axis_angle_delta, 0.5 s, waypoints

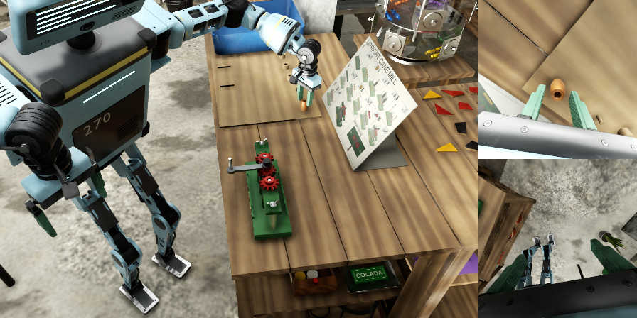R 408 -303 389, 0 0 -100, 0 -100 0, 110. L 377 656 59, 0 0 -100, -95 30 0, 42. Base. Camera 982 -477 1012, -46 54 -71, 79 61 -4

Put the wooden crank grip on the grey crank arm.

right position: 0.0 0.0 0.0
left position: 0.0 0.0 -2.3; rotation: 0.35 -0.84 0.42 0.1
base: 0.0 0.0 0.0
